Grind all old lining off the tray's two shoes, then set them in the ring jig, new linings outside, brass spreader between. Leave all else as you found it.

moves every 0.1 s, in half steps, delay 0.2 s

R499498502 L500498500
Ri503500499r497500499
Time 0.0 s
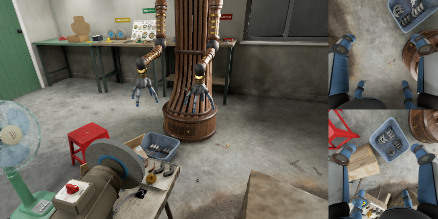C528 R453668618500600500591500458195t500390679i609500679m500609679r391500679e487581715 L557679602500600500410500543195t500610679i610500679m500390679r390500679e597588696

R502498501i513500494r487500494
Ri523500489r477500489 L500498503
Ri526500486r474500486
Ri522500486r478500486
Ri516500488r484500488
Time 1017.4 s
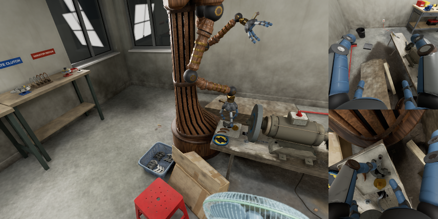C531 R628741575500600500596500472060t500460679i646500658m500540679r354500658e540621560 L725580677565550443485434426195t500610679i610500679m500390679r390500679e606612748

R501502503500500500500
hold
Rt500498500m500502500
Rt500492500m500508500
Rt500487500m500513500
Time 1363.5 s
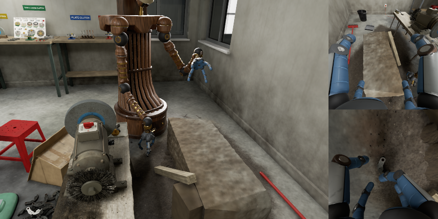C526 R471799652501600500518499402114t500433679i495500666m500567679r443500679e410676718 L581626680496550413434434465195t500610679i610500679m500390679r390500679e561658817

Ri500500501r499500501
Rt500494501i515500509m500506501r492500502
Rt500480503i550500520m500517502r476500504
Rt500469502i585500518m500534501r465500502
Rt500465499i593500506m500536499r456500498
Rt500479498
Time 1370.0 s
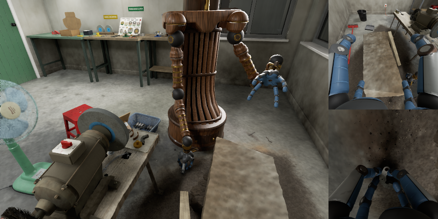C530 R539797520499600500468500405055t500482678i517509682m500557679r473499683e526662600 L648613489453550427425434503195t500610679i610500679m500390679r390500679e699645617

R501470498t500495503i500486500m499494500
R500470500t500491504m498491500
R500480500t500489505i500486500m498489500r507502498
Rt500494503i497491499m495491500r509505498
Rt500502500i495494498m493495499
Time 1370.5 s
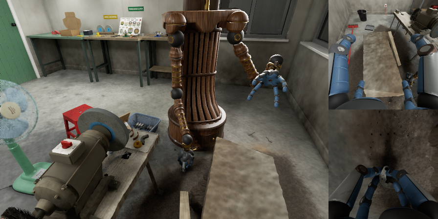C530 R539791520500600500468500405057t500476681i516504682m502553679r474497683e522662604 L648613489453550427425434503195t500610679i610500679m500390679r390500679e699645617

Rt500510497i493495498m492500499
Rt500510495i493494498m498507499r498505499
Rt500514492i493492498m499508499r493509500
Rt500516490i491490497m501508499r493509500
Rt500517489m501502500r498502499
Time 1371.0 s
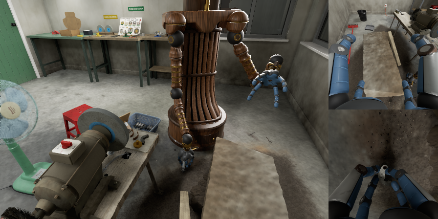C530 R539791520500600500468500405056t500477681i517502684m498553679r474500683e522662604 L648613489453550427425434503195t500610679i610500679m500390679r390500679e699645617

Rt500517489i491490496m501498500r505497497
Rr508495497
hold
hold
hold
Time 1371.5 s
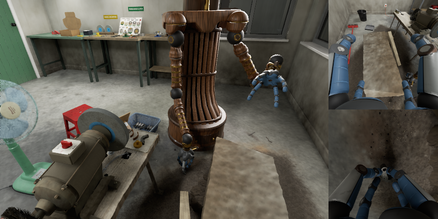C530 R539791520500600500468500405051t500485675i519504685m500556678r474501681e522662604 L648613489453550427425434503195t500610679i610500679m500390679r390500679e699645617

hold
R500506500
R500514500
R500518500
R499516502t500493505r502499498
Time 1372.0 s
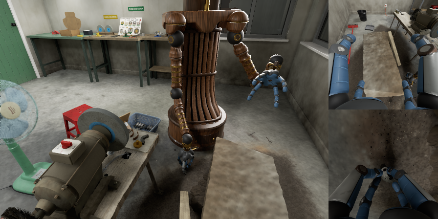C530 R539793520500600500468500405050t500486674i519503685m500556678r476501681e523662603 L648613489453550427425434503195t500610679i610500679m500390679r390500679e699645617

R500512500t500491507i489489496m501499502
Rt500492506m502497502
Rt500494505i489491496m503498503
Rt500500501i490492496m504501503
Rt500489500i507500501m502513501r493500500
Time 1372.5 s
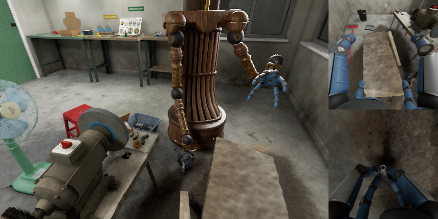C530 R539794519500600499468498405054t500476682i518496685m499550677r478500679e524662602 L648613489453550427425434503195t500610679i610500679m500390679r390500679e699645617

Rt500491498i507503501m502515502
Rt500491498i507506501m502516502
Rt500491497i507505501m501516502r493500499
R500506503t500490498i507502501m501516502r493500499
Rt500488499i507498500m500516502r493500499
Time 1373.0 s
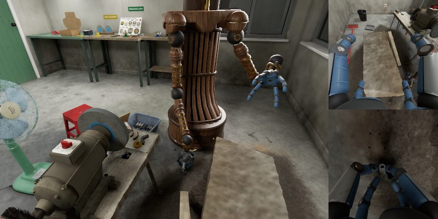C530 R539794519500600499468499405068t500466681i524500686m500554677r472500679e523662602 L648613489453550427425434503195t500610679i610500679m500390679r390500679e699645617

Ri507497500m499516501r491500500
Rt500496501i507497500m498516501r490500501
R497506503i507499500m497516501r491500502
Ri507499499m497516500r494500501
Ri507500499m499516500
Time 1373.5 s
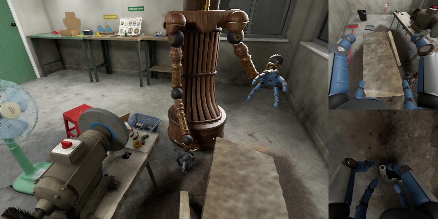C530 R539794520499600499468499405092t500453680i534499686m499564677r460500678e523662603 L648613489453550427425434503195t500610679i610500679m500390679r390500679e699645617

Ri507500499m502510500
Rt500502499i507501499m502500501
Ri507501499m502495501
Ri507501499
R500490500i507501498
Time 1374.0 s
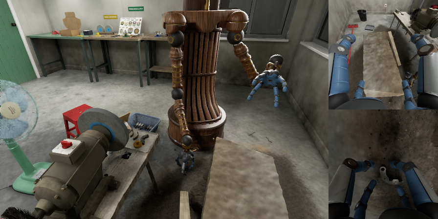C530 R539795520500600500468500405107t500454680i543499685m499580678r456500679e524662601 L648613489453550427425434503195t500610679i610500679m500390679r390500679e699645617

R500472500
R500462500i502501498
R500458500i498500497
R499468502i496500497
Ri496500497
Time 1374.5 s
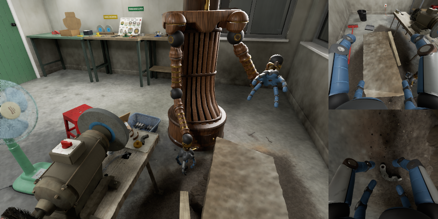C530 R539789520500600500468500405101t500455679i550500682m500576679r456500679e520663606 L648613489453550427425434503195t500610679i610500679m500390679r390500679e699645617

R500498500i497500498
hold
hold
Rt500497501i505500502m500501501r494500502
Rt500482504i526500505m500509502r477500504
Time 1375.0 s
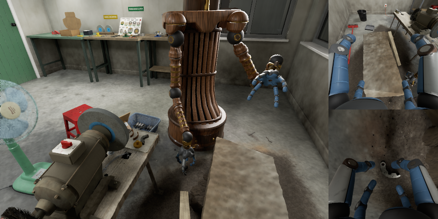C530 R539786520500600500468500405101t500455679i545500679m500576679r456500679e519663607 L648613489453550427425434503195t500610679i610500679m500390679r390500679e699645617

Rt500459505i561500501m500522502r442500502
Rt500451502i588500482m500524501r420500488
Rt500456496i567500481m500524498r429500480
Rt500473494m500515498
Ri516500489r481500488
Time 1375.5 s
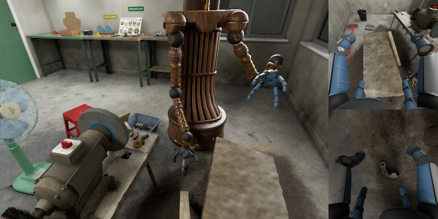C530 R539786520500600500468500405177t500404683i626500672m500601681r380500675e519663607 L648613489453550427425434503195t500610679i610500679m500390679r390500679e699645617

Rt500496498i511500491r488500491
Rt500498499i509500493
Ri506500495r493500495
Rt500509500m500495500
Rt500513500m500489500
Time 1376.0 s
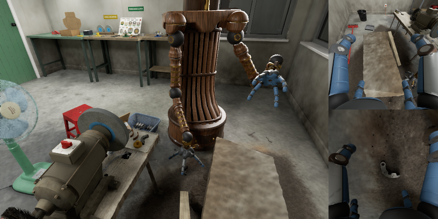C530 R539786520500600500468500405195t500390679i645500658m500609679r356500659e519663607 L648613489453550427425434503195t500610679i610500679m500390679r390500679e699645617

Rt500512500m500489500
Rt500508500m500489500
Rt500505500m500489500
Rt500504500m500489500
Rt500505500m500489500
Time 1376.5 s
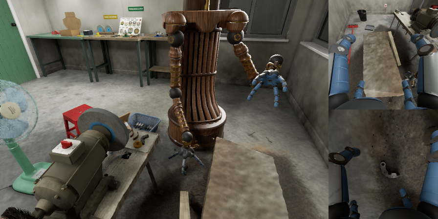C530 R539786520500600500468500405168t500406679i645500658m500594679r354500658e519663607 L648613489453550427425434503195t500610679i610500679m500390679r390500679e699645617

Rt500507500m500489500
Rt500508500m500489500
Rt500508500m500489500
Rt500508500m500489500
Rt500507500m500489500
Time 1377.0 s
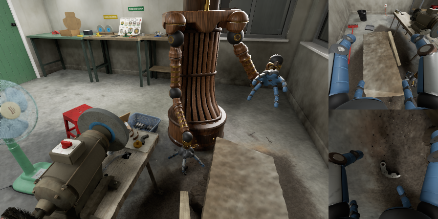C530 R539786520500600500468500405141t500416679i645500658m500577679r354500658e519663607 L648613489453550427425434503195t500610679i610500679m500390679r390500679e699645617

Rt500508500m500495500
Rt500508500m500495500
Rt500508500
Rt500504500
Rt500504500
